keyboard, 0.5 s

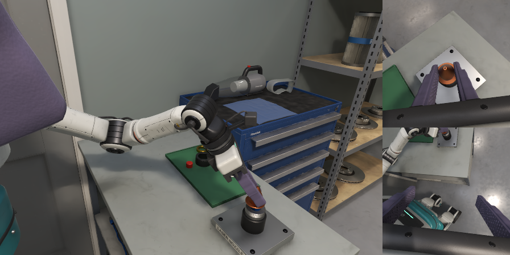R -81 0 114, 12 90 41, 50 30 -81, 128. L 174 410 491, 58 81 1, 1 0 -100, 32. Base. Camera 533, 2 43 90, 100 -4 0

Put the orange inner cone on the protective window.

L> d2 f17 s1 x10
